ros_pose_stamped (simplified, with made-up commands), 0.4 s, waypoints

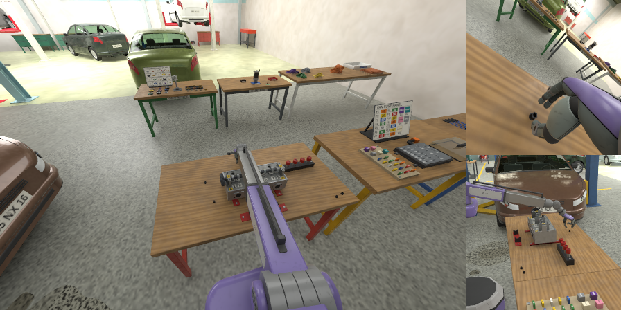R 915 -105 45, 0 1 -100, 99 -15 0, 35, tips 15 22 122, 24 73 123, 6 73 123, -9 31 78, -18 32 70. Base. Camera 38 150 905, 72 -18 -67, -25 -97 0
pose: {position: {x: 0.9147, y: -0.1052, z: 0.0455}, orientation: {x: -0.758, y: -0.652, z: -0.002, w: 0.003}}
gripper: {position: 0.0353}
thumb: {thumb_x: 0.0152, thumb_y: 0.0225, thumb_z: 0.1217}
index: {index_x: 0.0236, index_y: 0.0729, index_z: 0.1229}
middle: {middle_x: 0.0065, middle_y: 0.0727, middle_z: 0.1228}
ring: {ring_x: -0.0088, ring_y: 0.0313, ring_z: 0.0783}
little: {little_x: -0.0180, little_y: 0.0322, little_z: 0.0700}
base: {forward: 0.0000, left: 0.0000, turn_left: 0.000}

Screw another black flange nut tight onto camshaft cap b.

pose: {position: {x: 0.9157, y: -0.1050, z: 0.0224}, orientation: {x: -0.758, y: -0.652, z: -0.001, w: -0.003}}
gripper: {position: 0.0264}
thumb: {thumb_x: 0.0152, thumb_y: 0.0265, thumb_z: 0.1217}
index: {index_x: 0.0236, index_y: 0.0689, index_z: 0.1229}
middle: {middle_x: 0.0065, middle_y: 0.0677, middle_z: 0.1228}
ring: {ring_x: -0.0089, ring_y: 0.0314, ring_z: 0.0772}
little: {little_x: -0.0178, little_y: 0.0324, little_z: 0.0707}
